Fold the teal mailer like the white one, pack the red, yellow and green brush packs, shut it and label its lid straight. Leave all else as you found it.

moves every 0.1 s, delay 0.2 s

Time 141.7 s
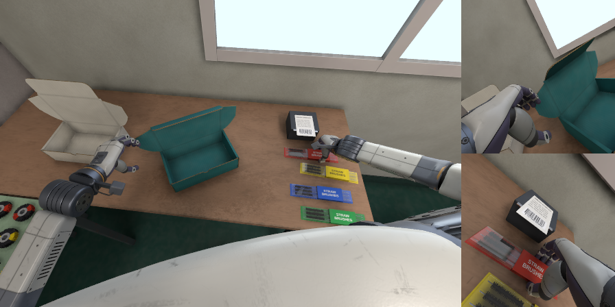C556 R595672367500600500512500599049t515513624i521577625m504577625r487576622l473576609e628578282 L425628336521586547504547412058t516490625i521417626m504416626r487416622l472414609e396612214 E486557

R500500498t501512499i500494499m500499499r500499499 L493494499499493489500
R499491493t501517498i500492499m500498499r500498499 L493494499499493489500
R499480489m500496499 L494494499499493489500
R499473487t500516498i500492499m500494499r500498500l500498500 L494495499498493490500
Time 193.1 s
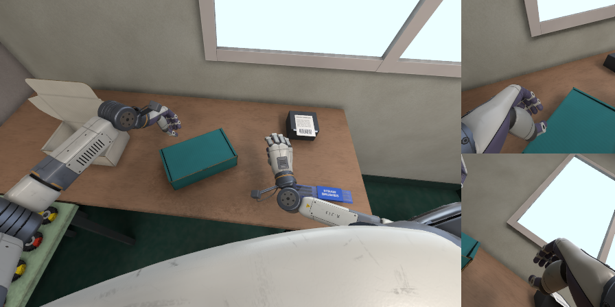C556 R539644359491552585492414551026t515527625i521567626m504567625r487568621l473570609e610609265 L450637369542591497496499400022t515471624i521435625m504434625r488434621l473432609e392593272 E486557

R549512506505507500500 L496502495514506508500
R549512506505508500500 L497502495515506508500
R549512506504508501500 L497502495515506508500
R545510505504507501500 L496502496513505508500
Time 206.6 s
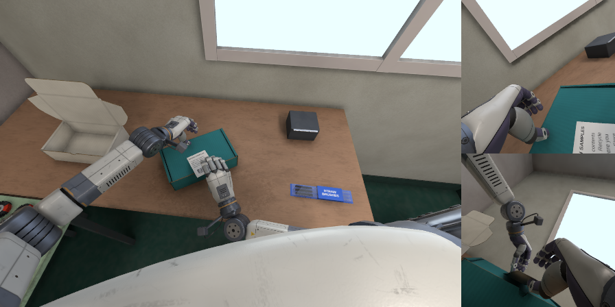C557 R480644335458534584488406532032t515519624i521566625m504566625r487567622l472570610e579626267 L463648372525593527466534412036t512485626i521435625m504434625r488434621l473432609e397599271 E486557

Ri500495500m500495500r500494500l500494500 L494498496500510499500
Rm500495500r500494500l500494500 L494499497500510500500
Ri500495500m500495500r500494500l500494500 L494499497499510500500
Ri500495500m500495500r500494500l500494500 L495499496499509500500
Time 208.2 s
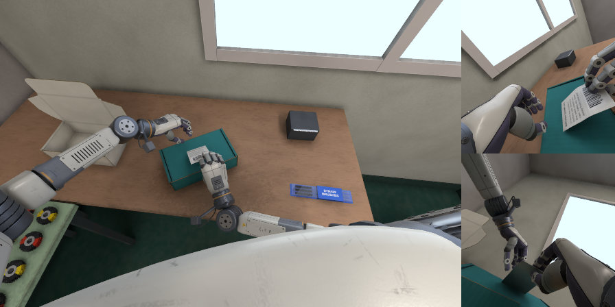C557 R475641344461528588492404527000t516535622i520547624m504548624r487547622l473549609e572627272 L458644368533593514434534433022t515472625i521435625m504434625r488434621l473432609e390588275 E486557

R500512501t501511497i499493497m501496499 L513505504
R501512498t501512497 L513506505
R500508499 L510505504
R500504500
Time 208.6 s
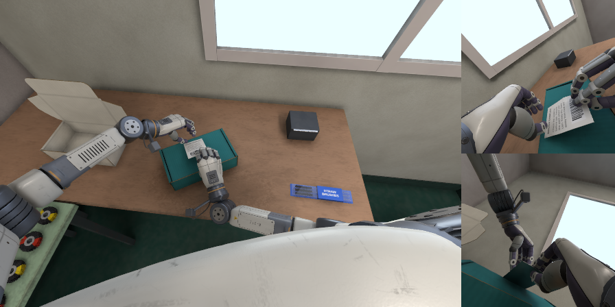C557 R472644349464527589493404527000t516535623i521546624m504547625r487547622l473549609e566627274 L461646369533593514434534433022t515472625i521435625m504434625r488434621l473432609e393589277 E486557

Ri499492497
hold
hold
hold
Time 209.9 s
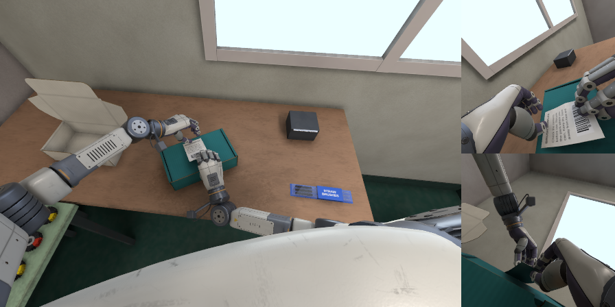C556 R473646348464528589493404527000t516535624i521545624m504547626r487547622l473549609e566627274 L465648370533593514434534433022t515472625i521435625m504434625r488434621l473432609e395590279 E486557

L502509500
L500510500e505503501
L500509500e504502501
R500501500 L501508500t499504501e503503500
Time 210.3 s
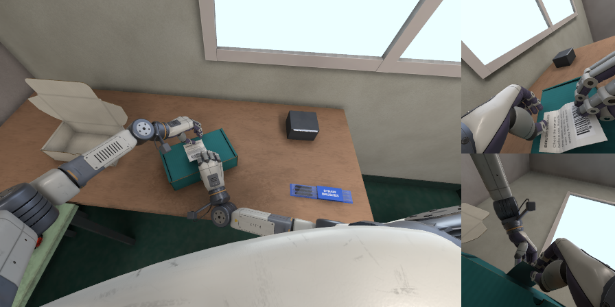C556 R473646348464527589493404527000t516535624i521546624m504546626r487547622l473549609e566627274 L466651371533593515434534433020t516470624i521435625m504434625r488434621l473432609e398592280 E486557

Lt499506501e502503499
Lt498508502
Lt498510502
R501500501500499500500 Lt498511502
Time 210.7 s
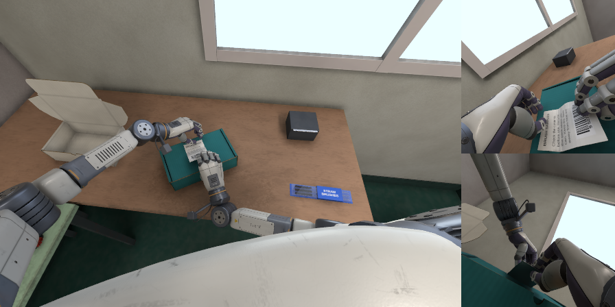C556 R473647348464527589493404527000t516535624i521546624m504546626r487547622l473549609e566627274 L466652371533593515434534433016t516466623i521435625m504434625r488434621l473432609e398592280 E486557

R502500501500498500500 Lt498512502
R502500502500497500500 Lt498513503
R503500502499497500500 Lt497514503
R502500502499497500500 Lt497515503
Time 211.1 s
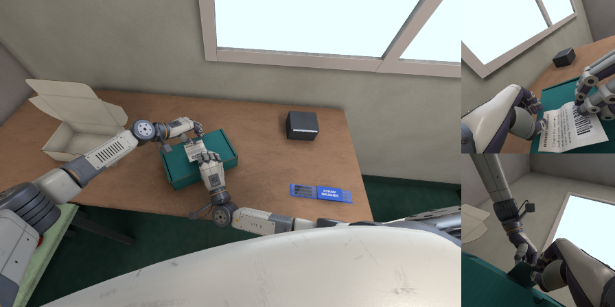C556 R474647348462527588492404526000t516535624i521546624m504546626r487547622l473549609e566627275 L467652371533593515434534433017t516467623i521435625m504434625r488434621l473432609e399592280 E486557

R502500502500498500500m501495496 Lt497515503
R501500501 Lt497516503
Lt497517502
Lt497517502
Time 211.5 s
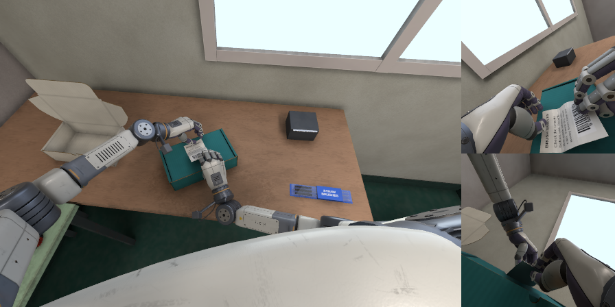C556 R474647349459528587491404526000t516535624i521546624m504547625r487547622l473549609e569626276 L467652371534593515434534433018t515468624i521435625m504434625r488434621l473432609e398592280 E486557

Lt497518502
L498507499
L498501498t497519502
L498495497
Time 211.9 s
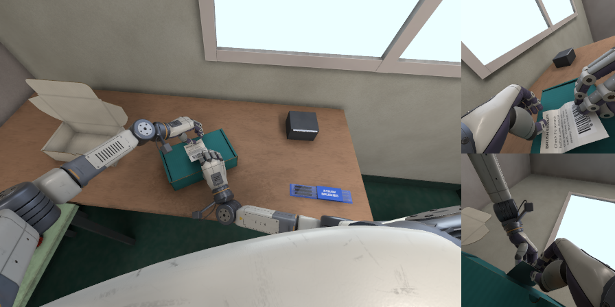C556 R474647349459528587491404526000t516536624i521546624m504547625r487547622l473549609e569626276 L467651372534593515434535433019t515469624i521435625m504434625r488434621l473432609e398592280 E486557

R499500501 L500495492t498516502
L502498487t499509501
R499500501 L503502489t500502500
R499501501 L501507495t501498500
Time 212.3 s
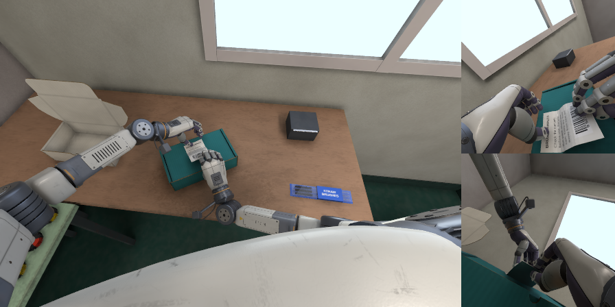C557 R474647348459528587491404526000t516536623i521546624m504547625r487547622l473549609e569626276 L467649369533593514434534433035t512485626i521435625m504434625r488434621l473432609e397590279 E486557

L500510498t502495500
L501512499t503495500
L502512499t503494500
Lt503493499
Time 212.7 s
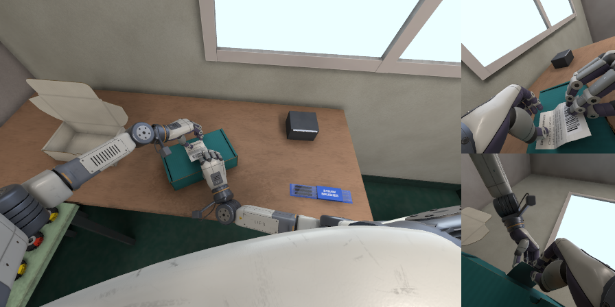C556 R474647349459528587491404526000t516536623i521546624m504547625r487547622l473549609e569626277 L467650368533593515434534433032t512482626i521435625m504434625r488434621l473432609e395590279 E486557

Lt503495499
L502509500t503497500
Lt502499500
Lt502500501
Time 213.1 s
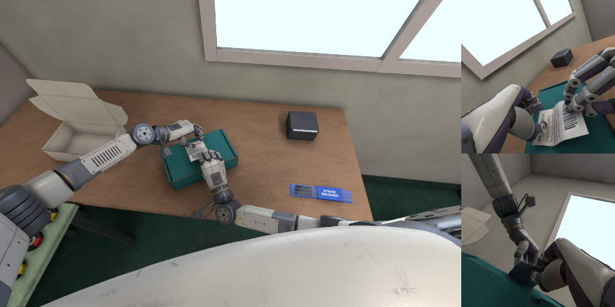C556 R474647349459528587491404526000t516536623i521546624m504547625r487547622l473549609e569626277 L467651367533593514434533433022t515472624i521435625m504434625r488434621l473432609e395591279 E486557

Lt501502501
R500501502 Lt501503501
R500501503 Lt500505501
hold
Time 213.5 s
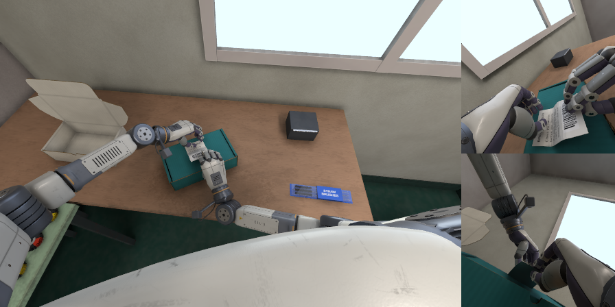C556 R474647349459528587491404526000t516536623i521546624m504547625r487547622l473549609e569626277 L467652367533593515434534433018t516468624i521435625m504434625r488434621l473432609e396591278 E486557

Lt499507502
Lt499508502
hold
Rt500506498i500497499m500497499 Lt499509502
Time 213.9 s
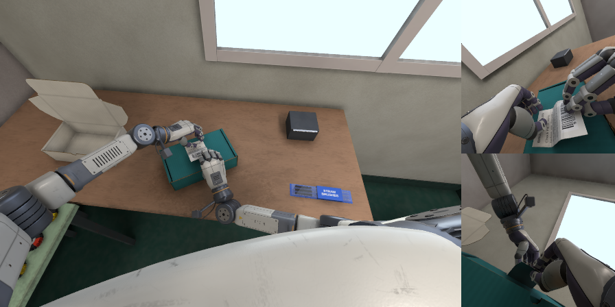C556 R474647349459528587491404526000t516536623i521546624m504547625r487547622l473549609e569626277 L468652367533593515434534433018t516468624i521435625m504434625r488434621l473432609e396592278 E486557

Rt499500500i500499500m500499500 Lt499509502
R501500502t500498500i500503501m500502500r500502500l500502500 Lt498510502
R501499502t500496500i500505501m500505500r500505500l499505500 Lt498510502
R500498501t500490500i500517500m500519502r499517501l499514500 Lt498511501
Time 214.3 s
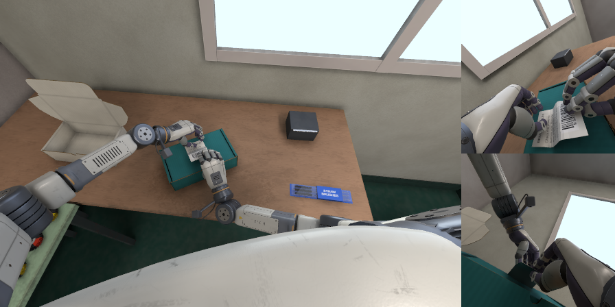C556 R474647349459528587491404526000t516534624i521546624m503547625r487547622l473549609e569626277 L468652367533593515434534433019t516469624i521435625m504434625r488434621l473432609e396592278 E486557

R500499501t498477500i500524501m500527502r499525500l498522501
R501499498t498476499m500520500r500520500l500519501 Lt498512501
R504499494t498480499i500513500r501511499l501512500 Lt498512502
R505498491t498489499l502506499
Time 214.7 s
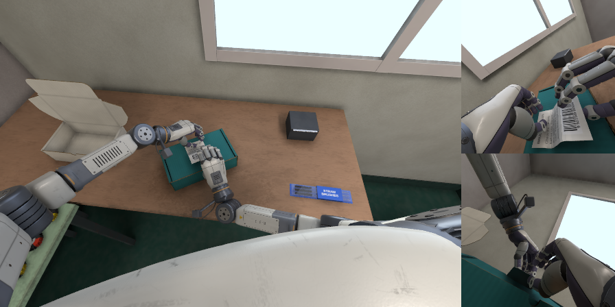C556 R474646349459528587491404526034t517518624i521566626m503570627r486568622l471568610e569626277 L468652367533593515434534433020t516470624i521435625m504434625r488434621l473432609e396591278 E486557

R506500489
R507501485499500500500t498495500 Lt496511502
R509501480497499499500t498498500
R510499479496499498500t498500500 Lt493511501
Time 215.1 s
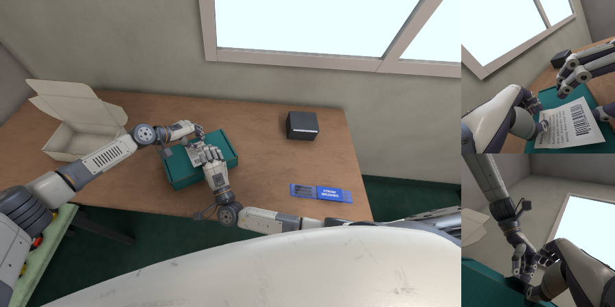C556 R476645346459527587492404526053t516506624i521574625m503574626r487574622l473577609e571626275 L468651367534593514434534433022t518471624i521435625m504434625r488434621l473432609e396591278 E486557

R510499477495499497500t499502500
R508499481496499498500t499504500e515499483 Lt493510501
R504500491t501509500m501500499 Lt493509501
Rt501511500 Lt493509501
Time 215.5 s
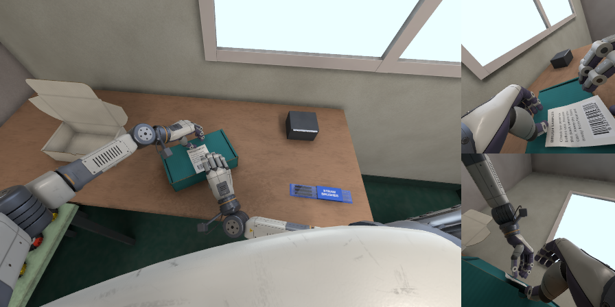C556 R480644337459533585489406531052t514507624i521574625m503574626r487574622l473577609e578626270 L468651367533593514434534433023t517472624i521435625m504434625r488434621l473432609e396591278 E486557

R499501502499500500500t501509500
Lt493509501
Lt492509501
R504502505497500498500t500495500i500506500m500506500r500506500l500505500 L499503500t492508501
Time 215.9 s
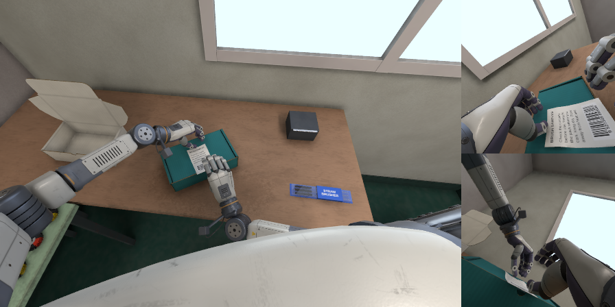C556 R481644336459534584489406532041t515518624i521574625m504574625r487574622l473577609e580626267 L468651367534593514434534433022t516472624i521435625m504434625r488434621l473432609e396591278 E486557

R512505511491500494500 L500495499
R518508516486499492500i500505500r500505500l500504500 L502491498
R520512517485499491500l500502500 L504493495t499502500e494492501
R520515515485500491500 L505497494t505495499e496494501
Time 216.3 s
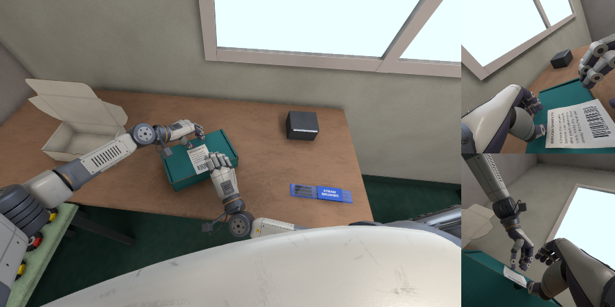C557 R484646338461544581483410540050t515515624i521579625m504580625r487580622l473581609e583625266 L468650366533593514434534433028t510478625i521435625m504434625r488434621l473432609e395590278 E486557

R519517514486500492500 L505500494t506493499
R515518512489500493500 L503502496
R510520509492500495500 L501504498
R505518505 L500506499
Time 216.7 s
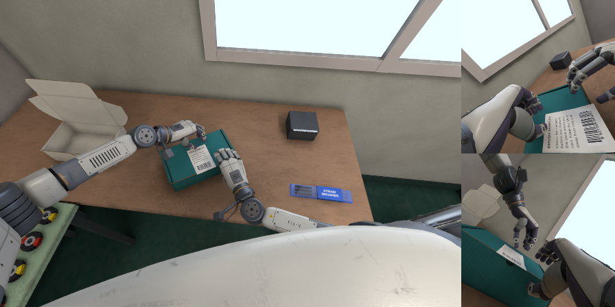C556 R492653345467564569473423558052t515514624i521580626m504580625r487581622l473583609e589622266 L470649364533593514434534433024t514474624i521435625m504434625r488434621l473432609e393588278 E486557

R502514502498500499500 L500507500
R500510500 L499506501t500499500
R500505500500500500500 L498503504
L497501507
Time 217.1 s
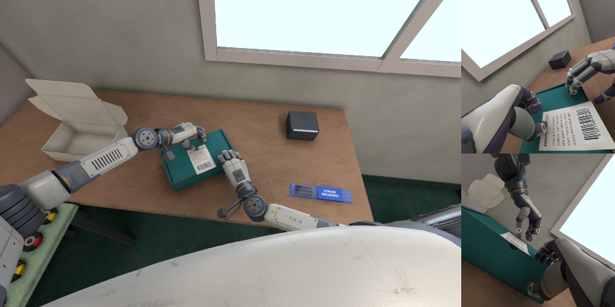C556 R495660346469569565470428562052t515514624i521580625m504581625r487581622l473583609e590622266 L470651364533593514434534433022t515472624i521435625m504434625r488434621l473432609e394589278 E486557

L497501509
Rm500498501 L497501509
Ri501498500m500498501 L496501508
Rm500497501 L496501508t499501500
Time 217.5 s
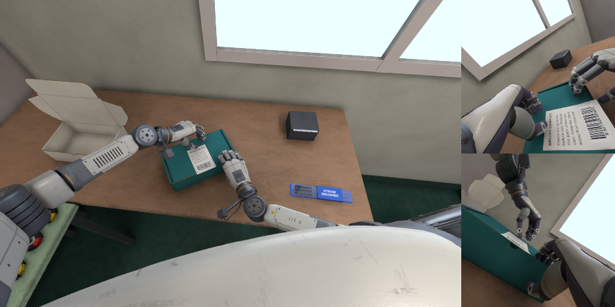C556 R495661346469568566470427562053t515514624i521582625m504582625r487581622l473583609e590622267 L469651367533593514434534433021t515471624i521435625m504434625r488434621l473432609e395591278 E486557

L496501508
Ri500497500m499497500 L497501507t499502501
hold
hold
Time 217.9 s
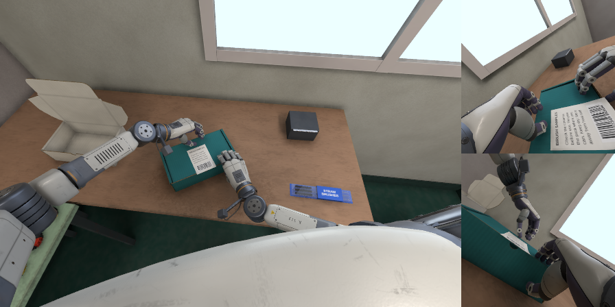C556 R495660346469568566470427561053t515514624i521581626m504582626r487581622l473583609e590622267 L468651370533593514434534433021t515471624i521435625m504434625r488434621l473432609e397591280 E486557

Rm500496499
hold
R499499498500500500500t500512500i500499500m500499500r500488500l500487500
R496491495502500501500i500500499
R491488491506500503500t500503500i500499500r500496500l500498500 Lt498502500
R485491488512500505500t500501500i500495500m500496500r500501500l500502500
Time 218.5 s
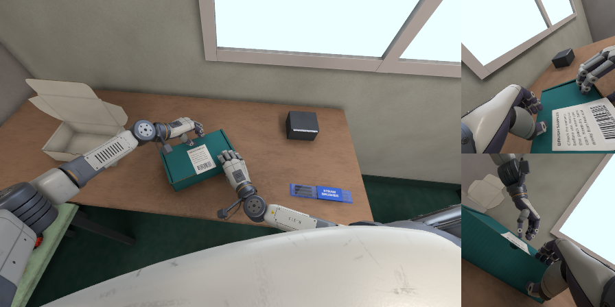C556 R494660346469568566470427561049t515516624i521580626m504580625r487578622l472579609e590622267 L468651370533593514434534433022t516471625i521435625m504434625r488434621l473432609e398591280 E486557

R481496485515500507500t501505499i500492500m500494499r500501500
R478497485517500508500t500503500i500491500m500490500r500495500l500495500
R478498487514500507500t500503500i500495500m500495500
R479500490509499505500i500496500m500495500r500497500
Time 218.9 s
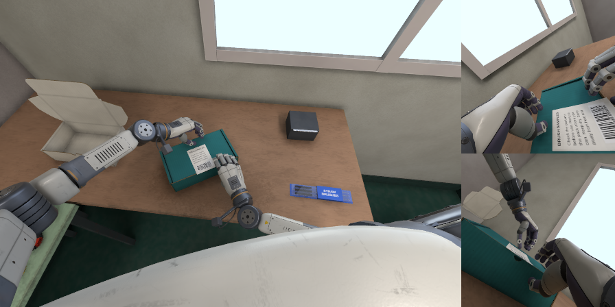C556 R489656341465555575476417550038t515524624i521575625m504577625r487572622l472575609e586624265 L468651370533593514434534433022t516472625i521435625m504434625r488434621l473432609e398591280 E486557

R484501495i500499500m500499500
R492501499501500500500t500506499i500496500m500498500 Lt497502500
Rt500501500i500499500
Rt500506499i500496499m500497499
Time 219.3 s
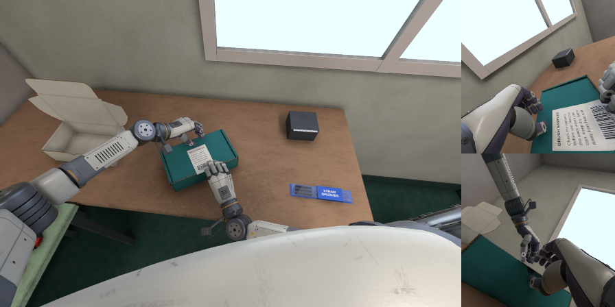C556 R480655337460541582482409537029t515526624i521569625m504570625r487568622l472570609e577626266 L468651370533593514434534433022t516472624i521435625m504434625r488434621l473432609e398591280 E486557

Rt500497501i499500500m500498500
Ri500501500
Ri500501501
R500500499
hold
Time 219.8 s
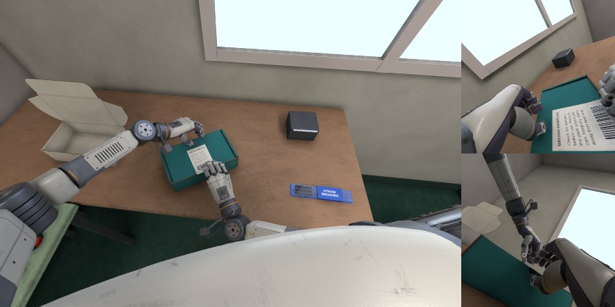C556 R480655337461541582482409537025t515528624i521567625m504568625r487568622l472570609e577627266 L468651370533593514434534433022t515471624i521435625m504434625r488434621l473432609e398591280 E486557

Lt498503500
hold
hold
R498498502
R497495504 Lt499503501
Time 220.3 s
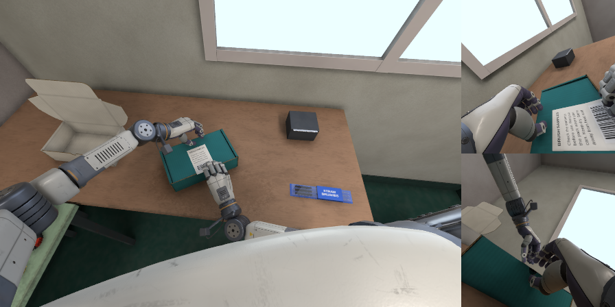C556 R480655337461541582482409537026t515526625i521567626m504567625r487568622l472570609e577627266 L468651370533593514434534433022t515472624i521435625m504434625r488434621l473432609e398591280 E486557

R497492504 L499502500
R499491502
R499491501 Lt499503501
R499492502
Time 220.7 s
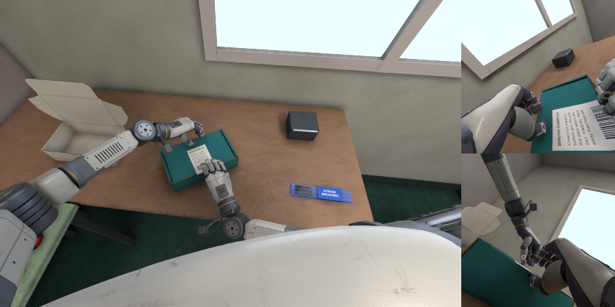C556 R479652338461541582482409537027t515526625i521567626m504567625r487568622l472570609e576627266 L468651370533593514434534433022t515471624i521435625m504434625r488434621l473432609e398591280 E486557

R498492504
R498494506
R497495508
R497496508
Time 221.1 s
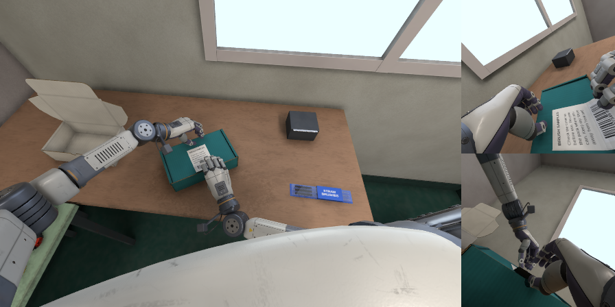C556 R478649339461541582482409537026t515526625i521567626m504567625r487568622l472570609e577626266 L467651370533593514434534433021t515471624i521435625m504434625r488434621l473432609e398591280 E486557

R498497505
hold
Lt499504500
hold
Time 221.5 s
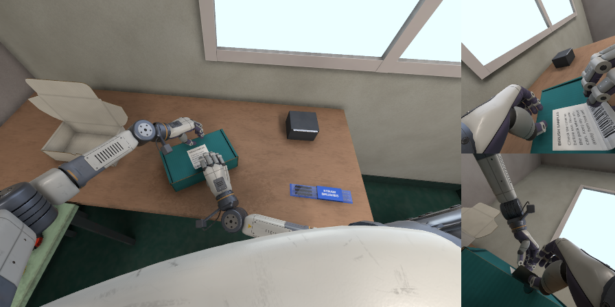C556 R477647341461541582482409537026t515526625i521567626m504567625r487568622l472570609e576626268 L467651370533593514434534433021t515471624i521435625m504434625r488434621l473432609e398591280 E486557

Rt500506500i500493500m500495500r500494500l500495500
R500502500
Rt500506500i500493500m500495500r500494500l500495500 Lt499504501
R500502500t500505500i500493500m500495500r500494500l500495500
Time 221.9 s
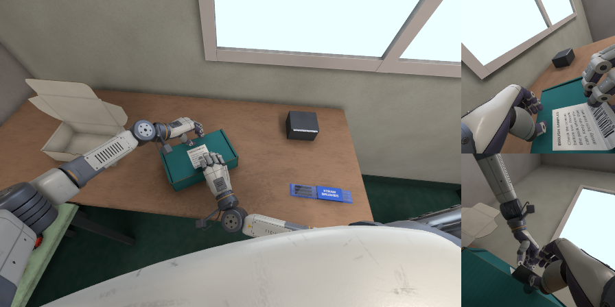C556 R477647341461541582482409537020t515529625i521564626m504565625r487565622l472567609e576626268 L467651370533593514434534433022t515471624i521435625m504434625r488434621l473432609e398591280 E486557

R500503499t500505500i500493500m500495500r500494500l500495500 Lt499505501
R500503499t500505500i500492499m500495500r500494500l500495500
R501503499t500506500m500495500r500494500l500494500 Lt499505501
R501503500t500506500m500495500r500495500l500494500
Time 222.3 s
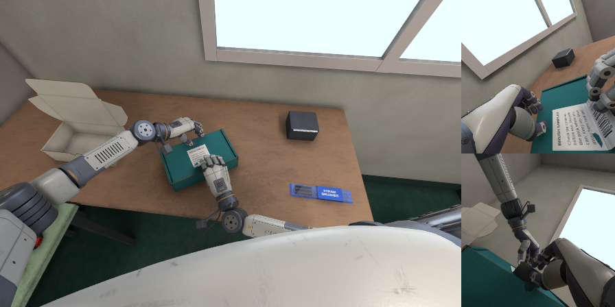C556 R478648341461541582482409537006t515535625i521555626m504558625r487557622l472561609e576626268 L467651370533593514434534433022t515471624i521435625m504434625r488434621l473432609e398591280 E486557

R501503500t500503500i500499500m500495500l501495500
R500503500t500507497i500496498m500499499r501497499l501494500
R500503500t501518493i499490496m500498498r501496498
Rt502527487i498485493m501495496r501495498
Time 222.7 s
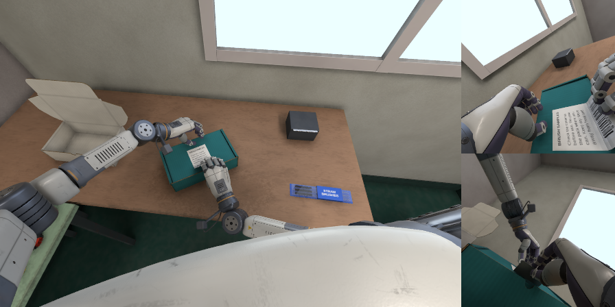C556 R478649340461541582482409537000t516539625i521552626m504553626r487553623l472554609e576626268 L467651370533593515434534433022t515472624i521435625m504434625r488434621l473432609e398591280 E486557

Rt503528487i498485493r501495498
Ri500484493
Ri503483493
R499497502 Lt500505501
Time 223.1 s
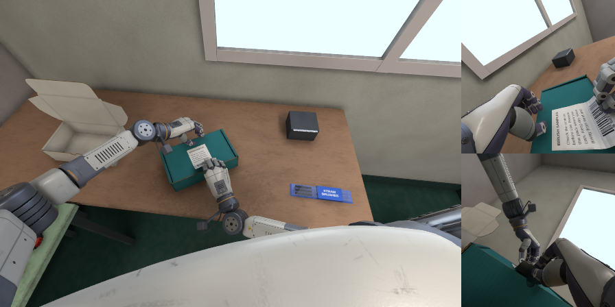C556 R478650340461541582482409537000t514542624i517551625m504553624r488551622l473550609e576626267 L467651370533593515434534433022t515472624i521435625m504434625r488434621l473432609e398591280 E486557

R498493502i496484493
R498491503
R498491503501500501500 Lt500505501
R498490502502500501500
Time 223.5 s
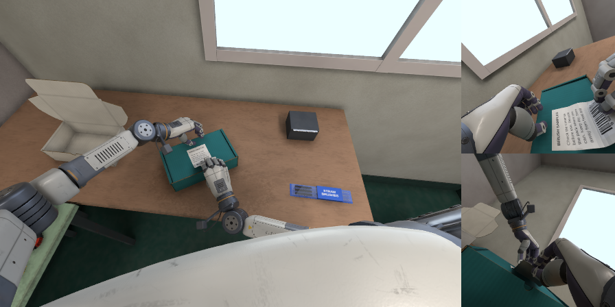C556 R478648341461541582482409537000t516542624i525552626m505553624r488548621l473550609e577626267 L467651370533593515434534433022t515472624i521435625m504434625r488434621l473432609e398591280 E486557

R498489502502500501500
R498488501503500501500t501525488i492484492 Lt500503501
R499488501503500501500m500492496
R500488501503499501500
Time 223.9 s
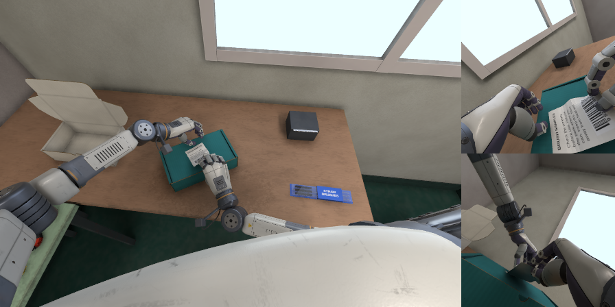C556 R477643341460538583483408535000t517542624i527550625m505555625r488548620l473550609e577626268 L467651370533593514434534433023t515472624i521435625m504434625r488434621l473432609e398591280 E486557

R500488502502500501500
R499493501501500501500
R499498501t507524489
hold
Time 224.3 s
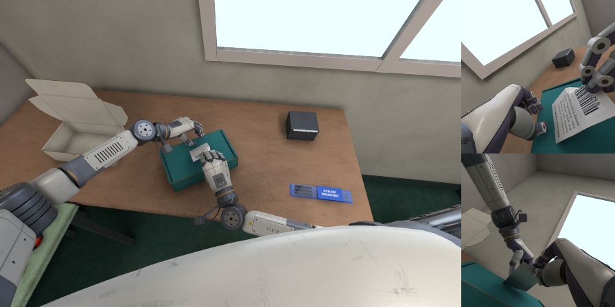C556 R477638342460535585485406531000t513543623i519552625m504555625r488548620l473550609e577626269 L467651370533593515434534433023t515472625i521435625m504434625r488434621l473432609e398591280 E486557

hold
R500499500500500503500 L497494499t499503501
R499498501500500506500 L492486496
R497498503499500506500 L483484492t500499500
